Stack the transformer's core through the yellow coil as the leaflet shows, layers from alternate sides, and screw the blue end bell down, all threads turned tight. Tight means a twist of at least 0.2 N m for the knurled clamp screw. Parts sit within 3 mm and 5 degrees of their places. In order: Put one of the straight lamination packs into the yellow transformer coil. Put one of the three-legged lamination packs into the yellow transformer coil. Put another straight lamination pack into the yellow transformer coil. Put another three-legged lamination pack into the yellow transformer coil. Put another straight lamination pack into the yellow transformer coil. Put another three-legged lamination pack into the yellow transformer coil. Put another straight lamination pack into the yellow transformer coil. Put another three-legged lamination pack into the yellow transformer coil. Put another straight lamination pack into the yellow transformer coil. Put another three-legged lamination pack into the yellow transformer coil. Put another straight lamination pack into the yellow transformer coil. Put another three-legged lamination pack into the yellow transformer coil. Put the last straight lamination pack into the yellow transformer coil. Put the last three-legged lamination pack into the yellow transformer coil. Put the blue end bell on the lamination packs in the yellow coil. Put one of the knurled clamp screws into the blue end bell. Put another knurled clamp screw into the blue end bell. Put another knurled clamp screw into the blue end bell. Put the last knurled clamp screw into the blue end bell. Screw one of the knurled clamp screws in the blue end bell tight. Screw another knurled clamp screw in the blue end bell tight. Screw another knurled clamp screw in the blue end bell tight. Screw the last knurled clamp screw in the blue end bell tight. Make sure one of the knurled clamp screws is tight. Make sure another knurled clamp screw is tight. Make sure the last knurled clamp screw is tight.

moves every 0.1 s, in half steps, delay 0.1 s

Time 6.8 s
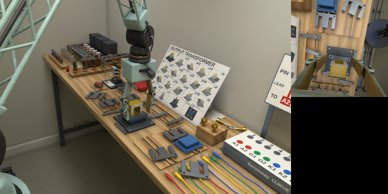C527 R496644498501600500416500446106e464460443

R495484506
R481482521
R466486540
R447492560
R434494578
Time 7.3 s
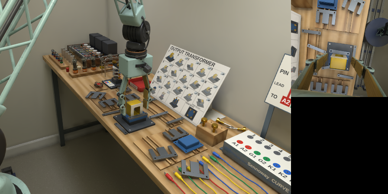C527 R491641504501600500416500446106e460459444

R423496592
R419500597502500501500
R418504598
R420506595
R430510582
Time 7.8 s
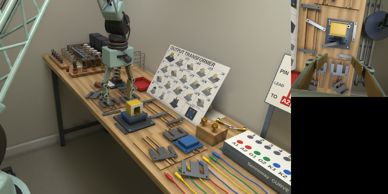C527 R472640526501600498416500446106e447465456

R444512565
R464516543
R479514527
R493510509
hold
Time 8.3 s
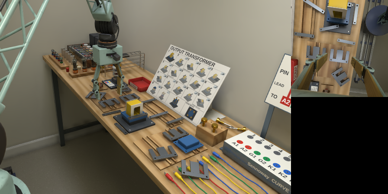C527 R459644541501600499416500446106e439472465

R500500500
hold
R500502500
R501516498502500501500
R500530500
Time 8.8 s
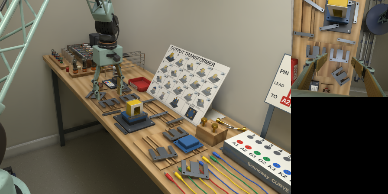C527 R458644542500600500416500446106e439472465

R500538500
R500530500
R500520500
R500510500500500500484
R500502500
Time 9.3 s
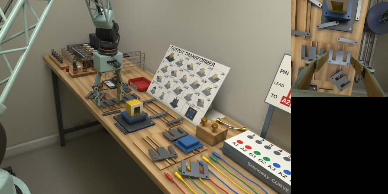C527 R459652542500600500416500446106e440476469

hold
hold
R500498500
R500486500
R504472495500500500493
